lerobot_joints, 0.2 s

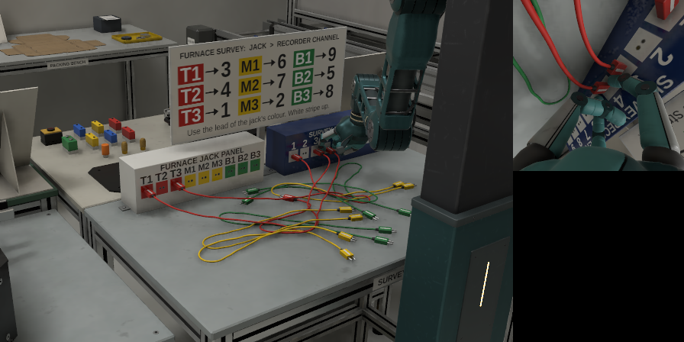R joints 31 11 93 2 -101 -32, 501 -183 55, 70 2 -72, 72 2 70, 37, tips 0 30 106, 22 13 152, -23 13 152. Torso joints 783. Base. Camera -836 1017 730, 76 -53 -39, -57 -82 3
{"j1.pos": 30.8, "j2.pos": 11.0, "j3.pos": 93.3, "j4.pos": 2.3, "j5.pos": -100.8, "j6.pos": -31.8, "grip.pos": 25, "thumb_x.pos": 0.0, "thumb_y.pos": 29.8, "thumb_z.pos": 106.4, "index_x.pos": 21.8, "index_y.pos": 12.6, "index_z.pos": 152.3, "middle_x.pos": -22.6, "middle_y.pos": 13.1, "middle_z.pos": 152.3, "t1.pos": 782.8, "forward.pos": 0.0, "left.pos": 0.0, "turn_left.pos": 0.0}

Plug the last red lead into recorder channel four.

{"j1.pos": 31.2, "j2.pos": 10.1, "j3.pos": 94.5, "j4.pos": 2.3, "j5.pos": -101.1, "j6.pos": -32.1, "grip.pos": 25, "thumb_x.pos": 0.0, "thumb_y.pos": 29.3, "thumb_z.pos": 105.9, "index_x.pos": 22.0, "index_y.pos": 12.8, "index_z.pos": 153.1, "middle_x.pos": -22.4, "middle_y.pos": 12.5, "middle_z.pos": 151.8, "t1.pos": 782.8, "forward.pos": 0.0, "left.pos": 0.0, "turn_left.pos": 0.0}
